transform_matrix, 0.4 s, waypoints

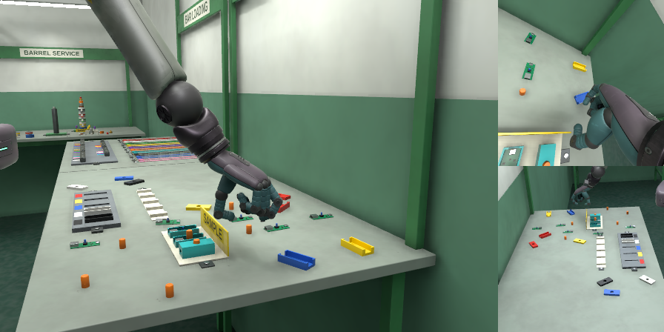R 603 66 66, -3 0 -100, 100 2 -3, 26, tips 16 18 107, 16 76 107, 6 44 74, -10 41 66, -21 39 60. Base. Camera 644 -627 302, -5 98 -19, 100 5 -1
matrix: -0.016 1.000 -0.027 0.603 1.000 0.016 0.003 0.066 0.003 -0.026 -1.000 0.066; gripper: 0.026; thumb: 0.016 0.018 0.107; index: 0.016 0.076 0.107; middle: 0.006 0.044 0.074; ring: -0.010 0.041 0.066; little: -0.021 0.039 0.060
base: 0.000 0.000 0.000

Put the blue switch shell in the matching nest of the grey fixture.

matrix: -0.659 0.752 -0.005 0.685 0.752 0.659 -0.002 0.047 0.002 -0.005 -1.000 0.045; little: -0.021 0.039 0.059
base: 0.000 0.001 0.000
